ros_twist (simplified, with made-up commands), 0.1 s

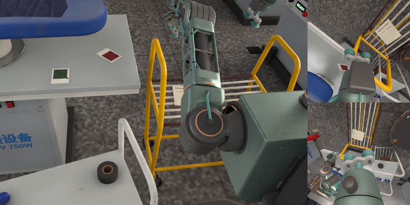R 525 -60 1065, 30 14 -94, -89 -33 -33, 40. L 789 151 870, 32 0 -95, -90 -32 -30, 40. Camera -371 479 1551, 71 -17 -69, -16 -98 7

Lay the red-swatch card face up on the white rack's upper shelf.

right_twist: {linear: {x: 0.000, y: 0.000, z: 0.000}, angular: {x: 0.00, y: 0.00, z: 0.00}}
right_gripper: {position: 0.040}
left_twist: {linear: {x: -0.006, y: 0.216, z: 0.078}, angular: {x: -0.09, y: 0.03, z: 0.72}}
left_gripper: {position: 0.040}
